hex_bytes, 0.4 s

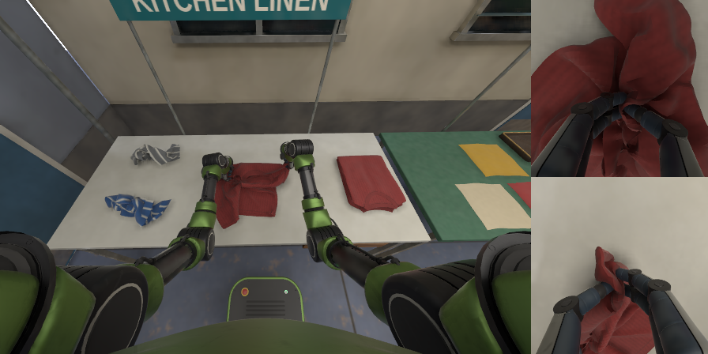R 118 710 573, 10 98 17, 56 9 -82, 0, tips 0 -12 143, 12 3 146, -12 3 145. L -211 814 565, -8 100 4, 44 0 90, 0, tips 0 14 143, 12 2 145, -12 2 144. Base. Head 0 55. Camera 1632, 0 82 57, 100 0 0

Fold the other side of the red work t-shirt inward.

800800800800800800FFF80080080080080080080080080080080080080080080089B800A908C98005148B48005228A8800800800800800
